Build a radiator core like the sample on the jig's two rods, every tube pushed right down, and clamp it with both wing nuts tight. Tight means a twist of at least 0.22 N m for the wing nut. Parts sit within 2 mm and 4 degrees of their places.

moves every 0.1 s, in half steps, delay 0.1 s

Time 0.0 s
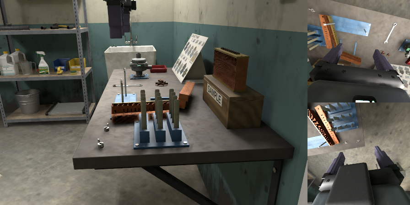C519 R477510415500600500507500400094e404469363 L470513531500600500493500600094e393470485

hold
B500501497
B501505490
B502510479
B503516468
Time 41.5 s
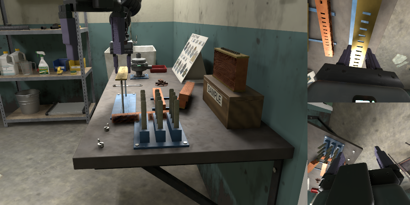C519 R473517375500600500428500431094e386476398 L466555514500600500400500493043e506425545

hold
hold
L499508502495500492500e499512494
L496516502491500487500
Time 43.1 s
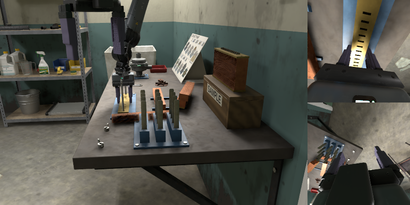C519 R473517375500600500428500431094e386476398 L466589514500600500400500493043e497452531

hold
hold
hold
hold
L500488500
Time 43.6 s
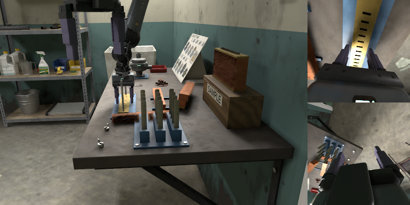C519 R473517375500600500428500431094e386476398 L466590514500600500400500493054e497452531

L503474502
L522460507
L542452508
L566450511
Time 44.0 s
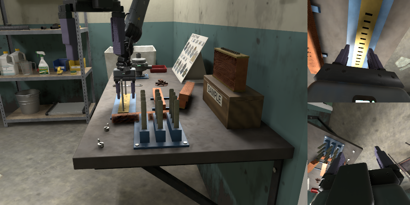C519 R473517375500600500428500431094e386476398 L469583515500600501400500493054e500447534

L583454515
L595460518
L596468516
L589480516
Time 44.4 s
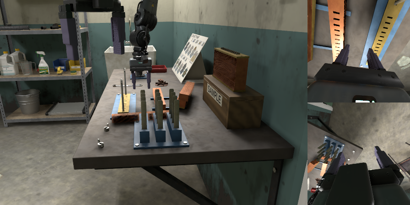C519 R473517375500600500428500431094e386476398 L488573518500600500400500493054e506434539

L579490514
L555496511
L532500506
L515500502
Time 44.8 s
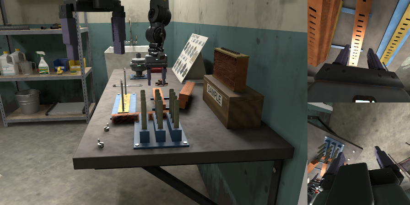C519 R473517375500600500428500431094e386476398 L503571521500600500400500493054e508428540

hold
hold
hold
L500510500
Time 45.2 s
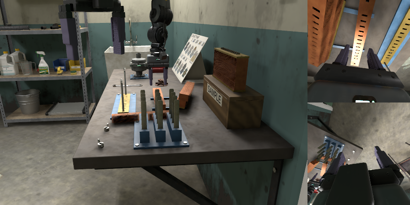C519 R473517375500600500428500431094e386476398 L504571521500600500400500493054e508428540

L500524500500500500496
L498542499
L498556499
L498558499e490552468
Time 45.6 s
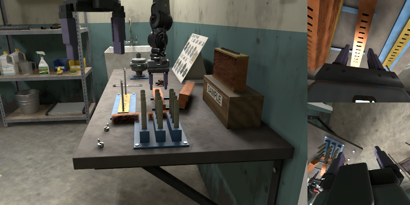C519 R473517375500600500428500431094e386476398 L504578521500600500400500493054e508433537

L500550500498500499500e489546469
L500536500
L499522502500500500500
L500510500
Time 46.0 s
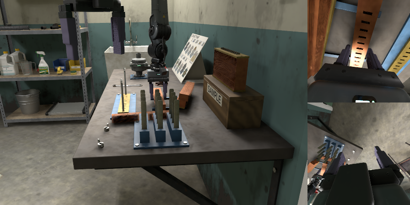C519 R473517375500600500428500431094e386475398 L504588521500600500400500493050e505442531

hold
L500500500
L500500500500500500460
L500500500500500500460
L499500502500500500460
hold
L500500500
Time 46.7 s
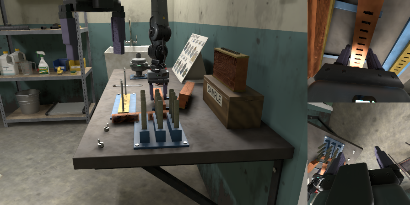C519 R473517375500600500428500431094e386475398 L504589521500600500400500493050e505444531

L500500500500500500460
hold
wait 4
L500488500
L498474499
